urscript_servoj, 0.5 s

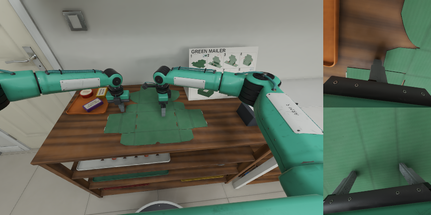R joints 87 19 -96 80 88 -83 -29, 651 -52 15, 0 0 -100, 100 0 0, 110. L joints 98 32 -113 86 98 -72 52, 653 179 12, 0 0 -100, 0 -100 0, 0. Torso joints 534. Base. Head -5 45. Camera 135 -6 528, 71 -6 -71, -8 -100 0
servoj([1.5159, 0.3392, -1.6679, 1.4007, 1.5357, -1.4475, -0.5075]) # right
rq_move(1) # right
servoj([1.7109, 0.5526, -1.9732, 1.5086, 1.7150, -1.2493, 0.9080]) # left
rq_move(255) # left
set_torso([0.534])
set_base([0.000, 0.000, 0.0000])
set_head([-0.0806, 0.7814])

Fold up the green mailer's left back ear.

servoj([1.5065, 0.3380, -1.6729, 1.3989, 1.5255, -1.4359, -0.5063]) # right
rq_move(0) # right
servoj([1.7040, 0.5278, -1.9646, 1.4935, 1.7165, -1.2527, 0.9184]) # left
set_torso([0.533])
set_base([0.000, 0.000, -0.0002])
